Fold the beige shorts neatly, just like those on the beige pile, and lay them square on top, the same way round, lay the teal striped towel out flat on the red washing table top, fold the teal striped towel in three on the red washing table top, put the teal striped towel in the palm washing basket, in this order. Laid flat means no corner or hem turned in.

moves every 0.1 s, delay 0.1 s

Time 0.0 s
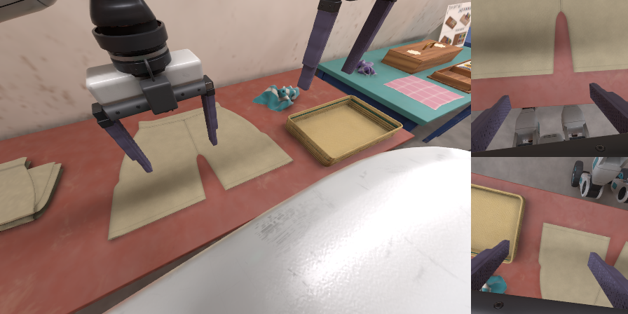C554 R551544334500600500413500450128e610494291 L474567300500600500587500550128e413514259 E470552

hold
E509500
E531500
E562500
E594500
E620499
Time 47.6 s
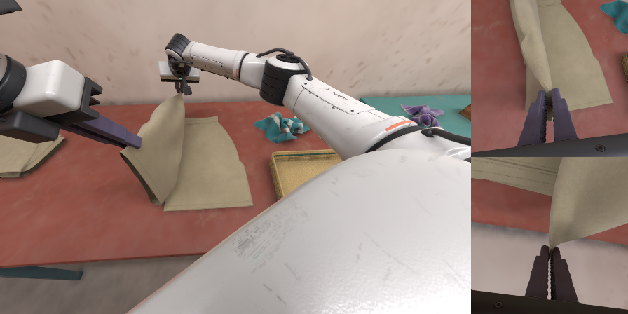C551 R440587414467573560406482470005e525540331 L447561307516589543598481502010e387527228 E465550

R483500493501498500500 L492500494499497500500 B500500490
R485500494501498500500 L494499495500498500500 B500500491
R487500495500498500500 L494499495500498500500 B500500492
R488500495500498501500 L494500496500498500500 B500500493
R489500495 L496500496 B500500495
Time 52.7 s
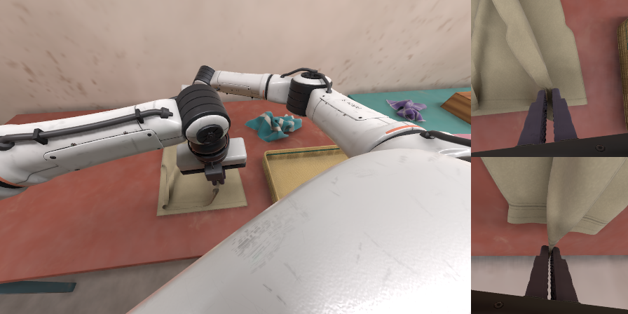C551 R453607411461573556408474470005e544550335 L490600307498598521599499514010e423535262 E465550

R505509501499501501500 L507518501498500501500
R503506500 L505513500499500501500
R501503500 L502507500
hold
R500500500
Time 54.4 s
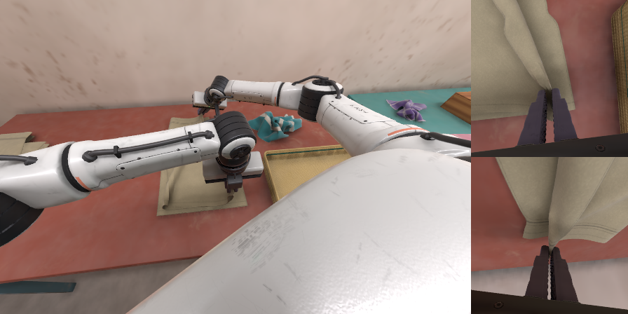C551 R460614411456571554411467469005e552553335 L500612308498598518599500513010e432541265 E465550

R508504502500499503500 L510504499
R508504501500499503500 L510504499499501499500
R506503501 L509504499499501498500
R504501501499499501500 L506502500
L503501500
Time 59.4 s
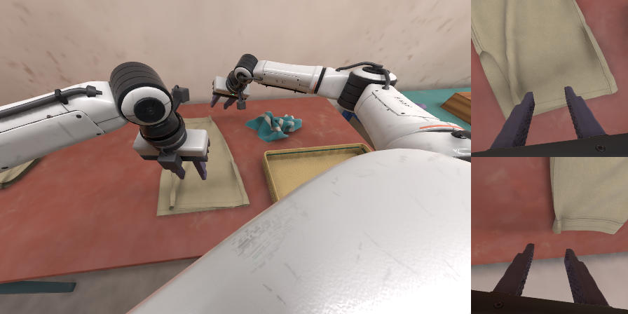C551 R483600406460577550408468477050e574546333 L470594309502598518600499494050e409533254 E465550

R506488492497503497500 L460492496499506501500e476496479
R506488491497503497500 L460493495498508501500e478497479
R505489490496503497500 L460495495498508501500e480497479
R506490490496504497500 L460495495498508501500
R505489490497504498500 L460495494497508501500
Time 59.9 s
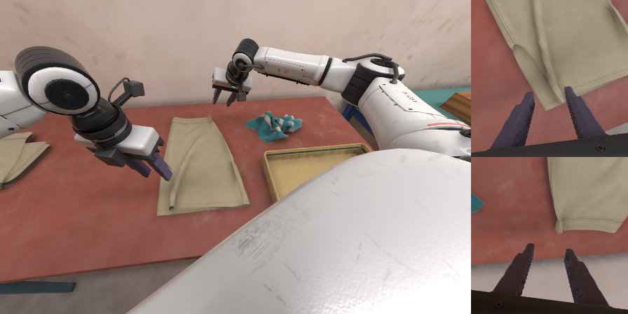C551 R487594401467581548406471485050e575543333 L447590307502599515598501480050e397532242 E465550

R505489488497503498500 L460496493497507501500
R505489488497503498500 L460497493498507500500
R505490488497503497500 L460497494498507500500
R505490487496503497500 L460498493498507501500
R504490487496503498500 L461499493498507501500
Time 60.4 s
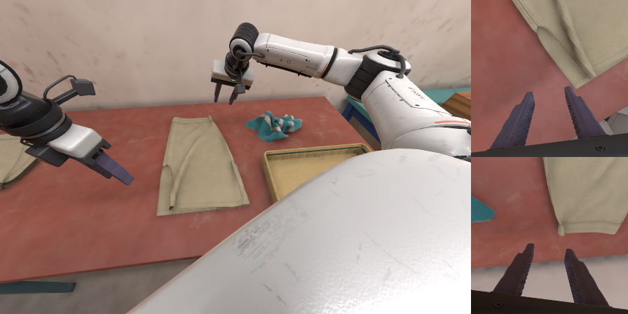C551 R489588395473585546404474492050e575539334 L427588304504599511595500468050e388532232 E465550

R503492489 L468499494499506501500
R502494493498501499500 L478500496499504501500
R501498497499501499500 L489500498
R500500499
hold
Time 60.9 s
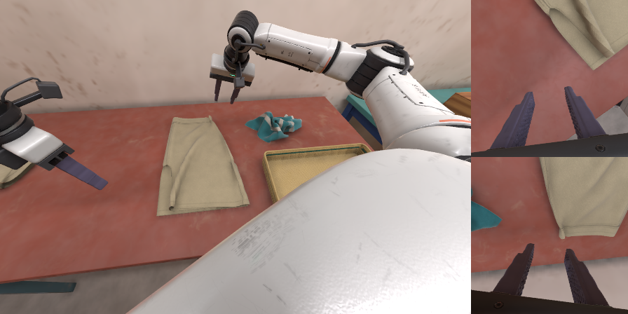C551 R491584390477587543403476496050e575537334 L412588301504600508591500459050e385533226 E465550

hold
L500500500
R498500500 B500500499
L501500501 B500500497
R498500500 L502500502500501500500e501495501 B500500495
R496500500500499500500 L502500502e501495501 B500500494
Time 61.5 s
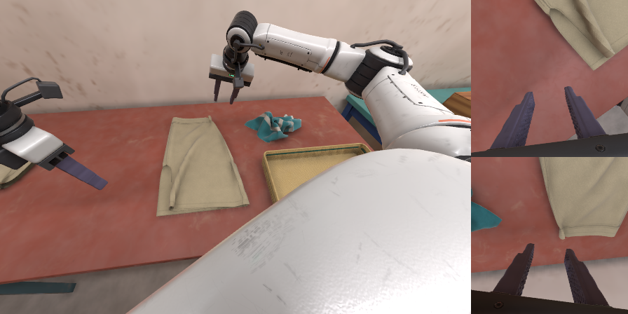C551 R490585390477587543403476496050e575537334 L413588301503600508591500459050e385533226 E465550

R494500499 L502500503e501501502 B500500492
R492500499500499500500 L502500503500501500500e501502502 B500500490
R491501499500498500500 L502500503e501498501 B500500488
R489500498500498500500 L502500503500501500500e501498501 B500500487
R486499498500498500500 L503500502e501502502 B500500486
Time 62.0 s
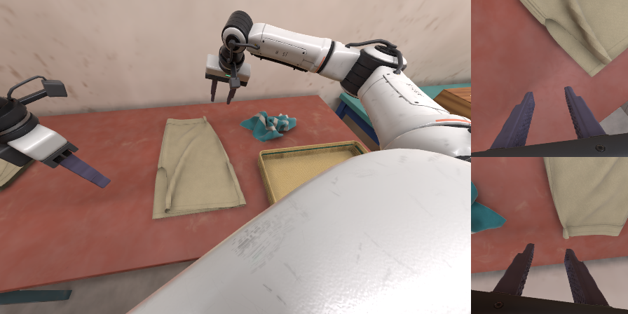C551 R487585390476587542403477494050e572537334 L414588302503600508591500458050e386531227 E465550

R484500498500498500500 L503500502e501502502 B500500484
R484500497500497500500 L502500502500501500500 B500500482
R483500496500497500500 L502500503 B500500481
R480500496500497500500 L502500502 B500500481
R478500496500496500500 L501500501 B500500480
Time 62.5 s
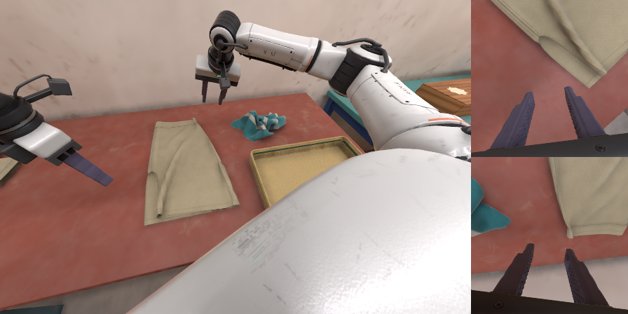C551 R478585388474588541403477490050e565537336 L415588304504600508590500456050e386532229 E465550

R477500495500496500500 L501500501 B500500478
R477499494500496500500 L502500502500501500500 B500500477
R476499494500496500500 L502500502 B500500477
R474500493500496501500 B500500477
R473500492500496501500 B500500477
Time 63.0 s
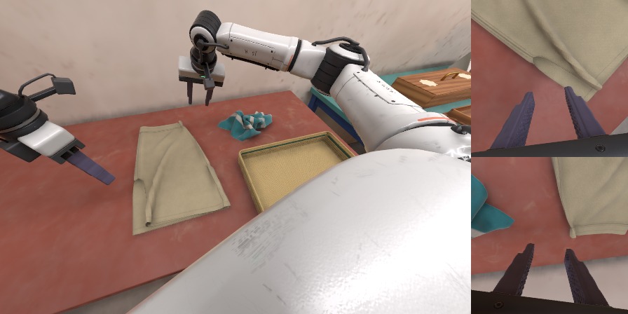C551 R465584385472588539404477482050e555537337 L416588304504600508589500455050e387532230 E465550

R474500491500495500500 B500500477
R474500491501495500500 L500500501 B500500477
R474500491501496500500 B500500477
R474500491500496500500 B500500477
R475500490500495500500 B500500477
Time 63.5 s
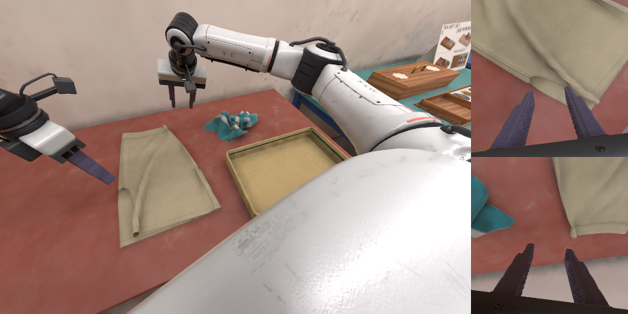C551 R450584380468587537406477474050e543537336 L416588305504600508590500455050e387532230 E465550

R475500489500495500500 B500500478
R476500489500496501500 L500500499 B500500479
R476500489500496501500 L499500498 B500500480
R477500489500496500500 L498500498 B500500481
R478500489500496500500 B500500482
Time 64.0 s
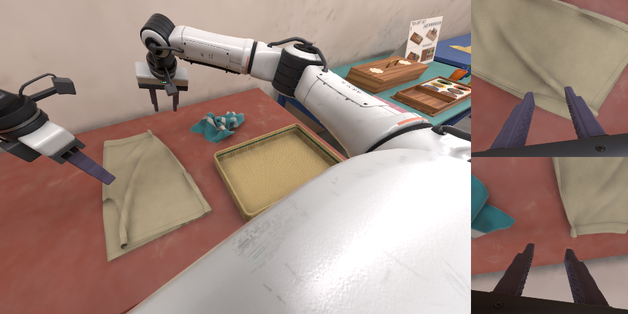C551 R436585375465587533409476466050e532536334 L416588304504600508590500455050e387532229 E465550

R480500490500496500500 L499500499500499500500 B500500483
R481500490500496500500 L499500498 B500500485
R482499490500497500500 L498500498 B500500486
R484500491500497500500 L497500498 B500500488
R486500492501497500500 L498500498500499500500 B500500489
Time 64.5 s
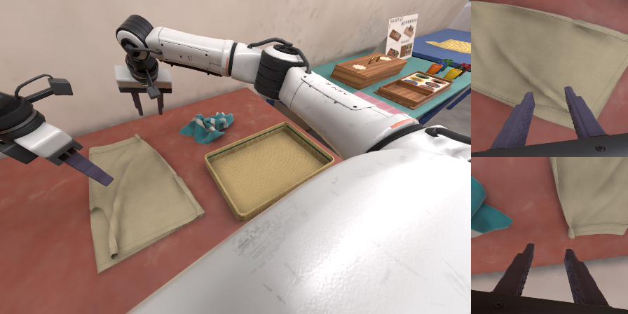C551 R425584369463588531411477460050e522536330 L415588303504600508590500456050e386532228 E465550

R487500492500498501500 L498500497 B500500491
R489500493500498501500 L498500497 B500500493
R490500494500498500500 L497500497500499500500 B500500495
R492500495 L497500498 B500500496
R494500496500499500500 L498500498
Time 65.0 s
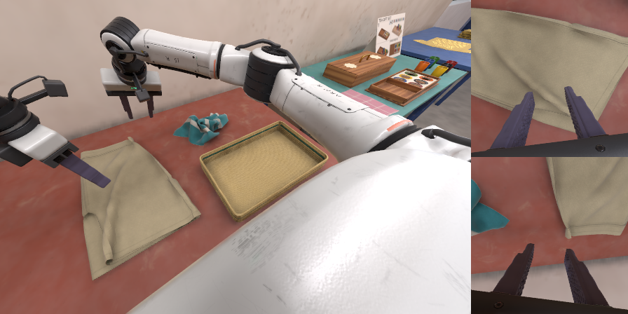C551 R418585365461588529413476456050e517536328 L413588302503600508591500458050e386532227 E465550

R496500498 L498500497500499500500
R496500498500499500500 L498500497
R497500498 L498500498
hold
hold
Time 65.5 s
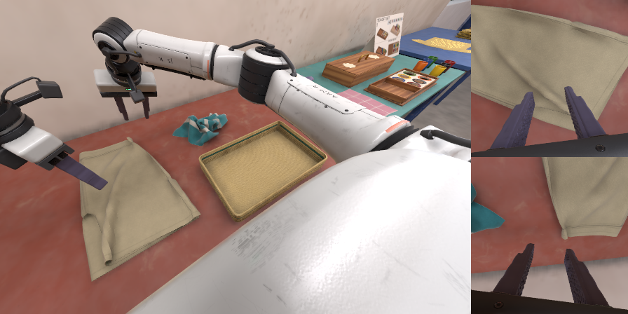C551 R416585363461588528414477454050e514535326 L412588301503600508591500459050e385532225 E465550

R502502497499504500540 L498502500500501500540
R503505493497508499540 L496504500500503500540
R504507490495511499540 L493506500499505501540
R506509487494515499532 L492507500499506501540
R507510486494516498500 L492508500499507500540
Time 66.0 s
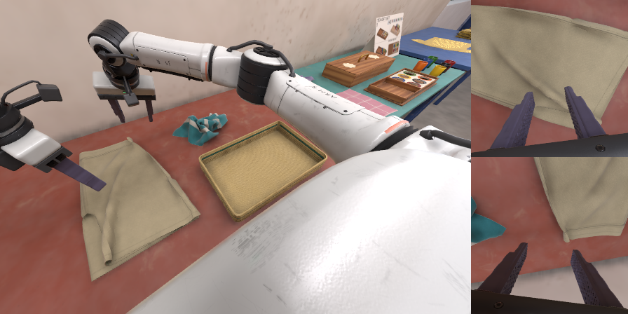C551 R417586361465589529410475465082e514536326 L410589301503600507589501455050e385533225 E465550

R507510485494516498500 L491508500499507501523
R506510485494517498500 L491509500499507501500
R507510486494517498500 L492509500500507501500
R507510485493516499500 L491508500500507501500
R506510484493516499500 L491508500499506501500
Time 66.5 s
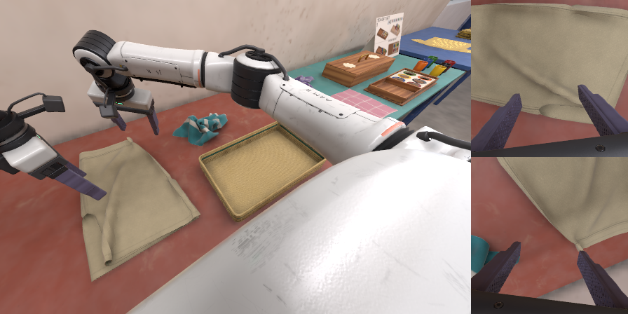C551 R421592353477593528403476499092e510536324 L406594301503600506582501443092e384535225 E465550

R506510485494516498500 L491508500499506501500
R506509485494516498500 L491508499499507500500
R507509485494516499500 L491508499499507500500
R507510485494516499500 L491509500499507501500
R506510484493516498500 L491508501500507501500
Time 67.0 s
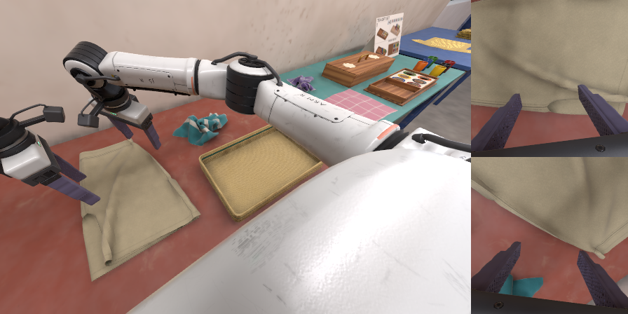C551 R424597344487597522407480532092e508539322 L401599301503600503574500433092e384537225 E465550

R506509484493516498500 L491508500500506501500
R506509484494516499500 L491508500499506501500
R506510485494517499500 L492508500499507501500
R506510485493517498500 L492508500499507501500
R506509484493516498500 L491508500499507501500
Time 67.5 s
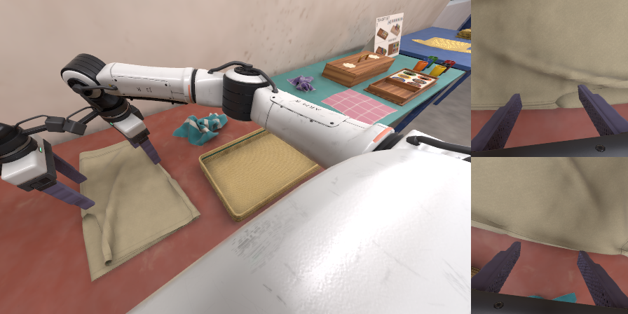C551 R427603335495599513422488562092e506542320 L396603301501600501564500423092e385539225 E465550

R505509484494516499500 L491508500500507501500
R505509484494515499500 L491508500500506501500
R505507487495512498500 L492507500499505501500
R503505491497509499500 L495505500499504500500
R502503495498505500500
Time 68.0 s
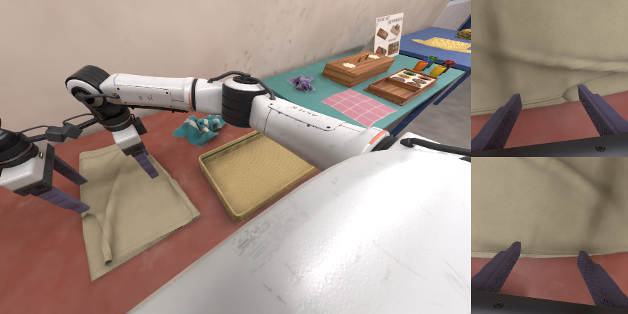C551 R430607327500600502443498582092e505545320 L391608301500600500555500416092e385541226 E465550

R501501499
hold
hold
R500504500 L500504501
R500509500 L501509501
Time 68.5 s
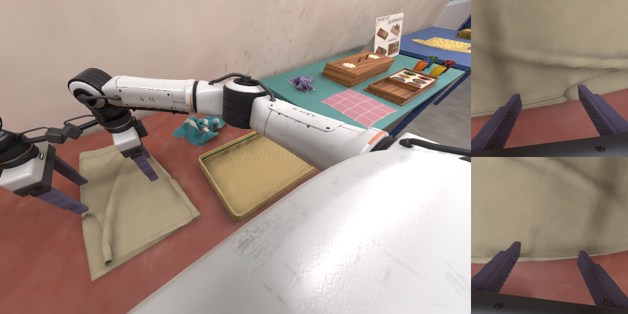C551 R431608326500600500447500585092e506546320 L390608301500600500553500415092e385541226 E465550

R500515501 L502515501
R500518501 L502517501e501505501
R500520500 L502519501e501505500
R500520500 L502519502
R500516501 L502515501
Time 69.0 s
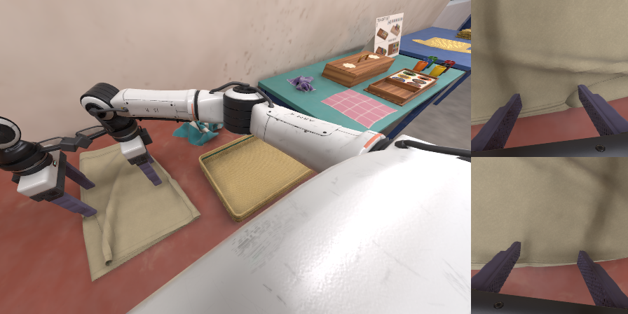C551 R431617326500600500447500585092e506550319 L391616301500600500553500415092e386544227 E465550

R500511500 L501510501501500501500
R500505500
L500501500
hold
hold
R500501500 L500501500
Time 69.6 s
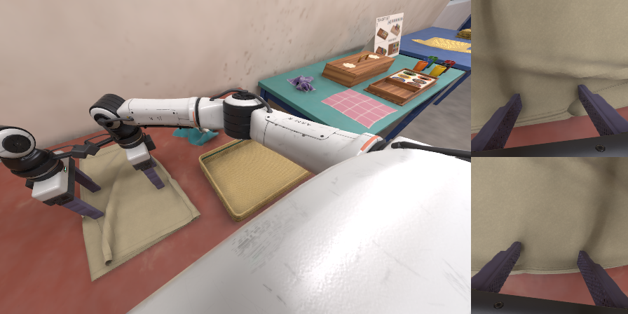C551 R431622326500600500447500585092e506552319 L392621302499600500553501415092e386546227 E465550

R500503500 L500503500
R500504500 L500504500
R500504499 L500503500
R500504500 L500503500
R500505500 L500504500
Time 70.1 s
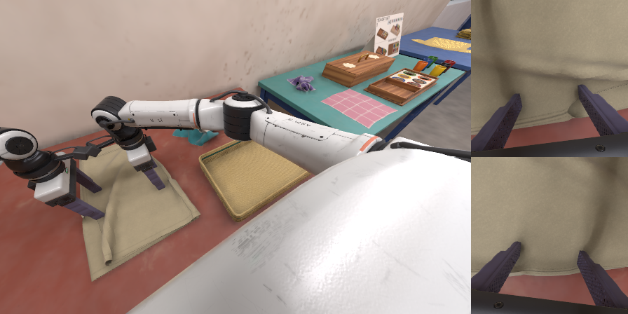C551 R431623326500600500447500585092e506553318 L392622302499600500553501415092e386547227 E465550

R500505500 L500504500
R500505500 L500504500
hold
L500504500
R500504500
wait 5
R500504500500500500490 L500505500500500500490
R500504500500500500490 L500505500500500500490
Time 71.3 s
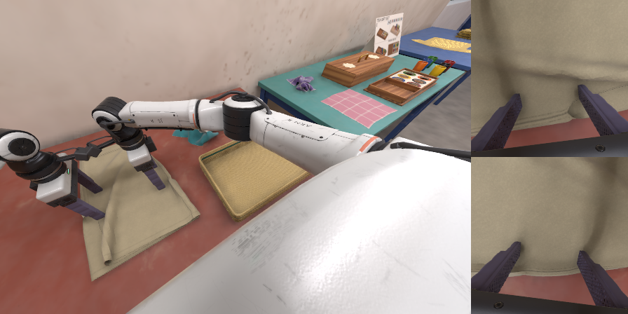C551 R431623326500600500447500585092e505553318 L392623302499600500553501415092e386547227 E465550

R500504500500500500490 L500504500500500500490
L500504500500500500490
R500505500500500499490 L500505500500500500490
hold
R500504501500500500500
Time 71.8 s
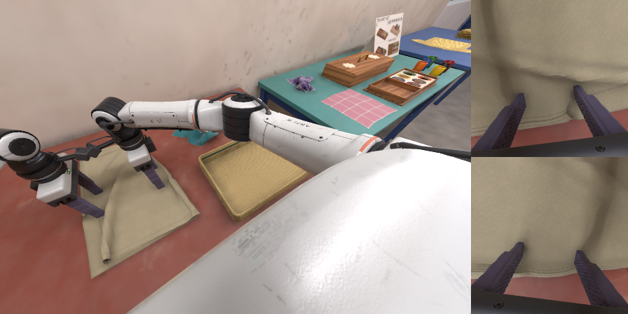C551 R431623326500600500447500585083e505553318 L392623302499600501553501415073e386548227 E465550

L499505499500500500497
hold
R500504500500500500493
hold
R500505501
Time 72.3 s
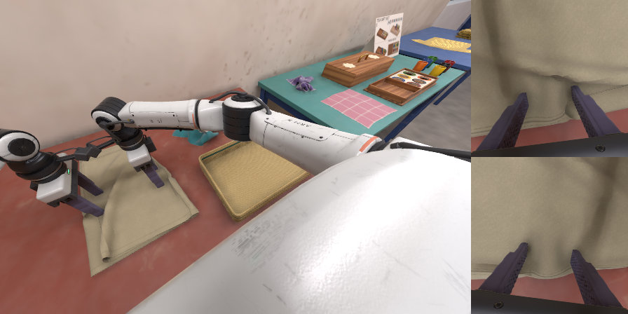C551 R431623326500600500446500584070e505553318 L392623302500600501553501415070e386548227 E465550

L499504500
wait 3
R500504501500500500490 L499504499499500500490
R500504501500500500490 L499504499499500500490
R500504501500500500490 L499505500500500500490
L499505499500500500490
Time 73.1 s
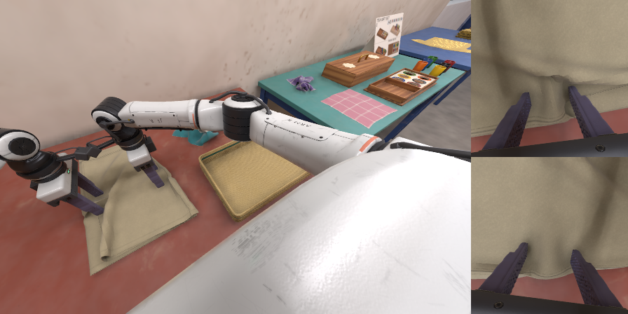C551 R431623326500600500446500584065e505553318 L392623302500600500553500415061e386547228 E465550

R501504500500500500490 L500504499
hold
R500505501
hold
hold
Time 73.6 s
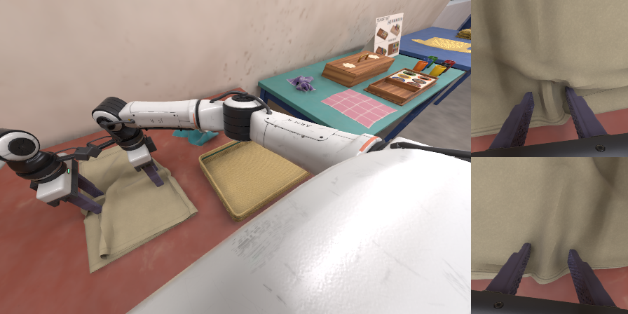C551 R431623326500600500446500584052e505553319 L392623302500600501553501415052e386548227 E465550

R501504501 L499505499
hold
hold
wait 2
R501504501500501499490 L500505499500500500490
R501505501500501499490 L500504499500500500490
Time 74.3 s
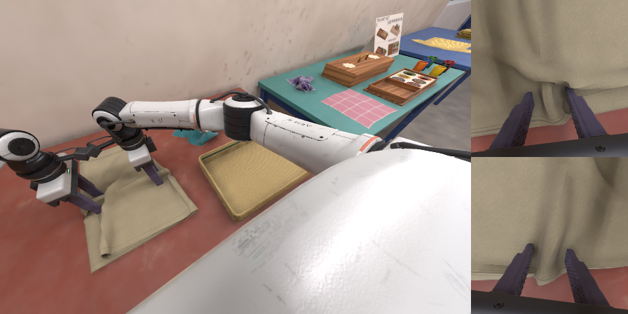C551 R431623326499600500446500584051e506553319 L392623302500600501553501415052e386548227 E465550

R500505501500500499490 L499504499499500500490
L499505499
R501504501500500500490
R501504500500500500490 L500505499500500500490
R501505501500500500490
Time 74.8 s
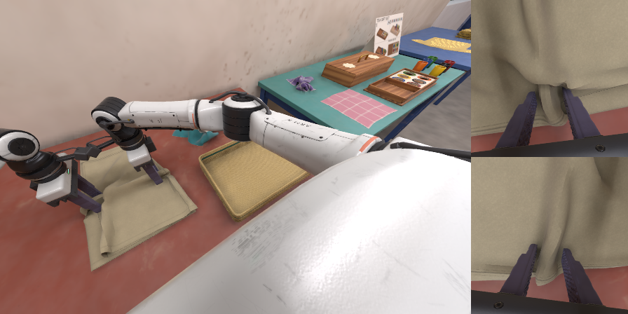C551 R431623326500600500446500584033e505553318 L392623302500600501553501415034e386548227 E465550

R500505501 L499505499
R500505501500501500503
hold
hold
hold
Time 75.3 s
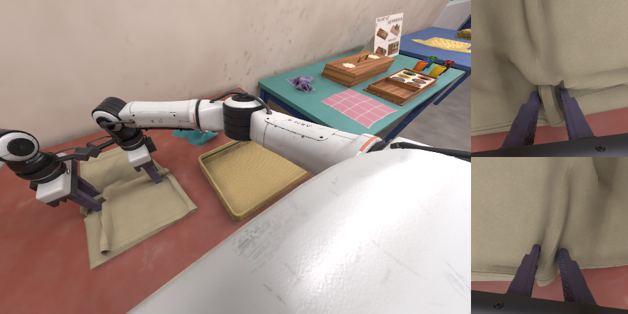C551 R431623326500600500447500585031e505553319 L392623302500600501553501415033e386548227 E465550

R500505501500500499500
hold
hold
R500505501500500500490 L499504499499500500490
R500505501500500500490 L499505499499500500490
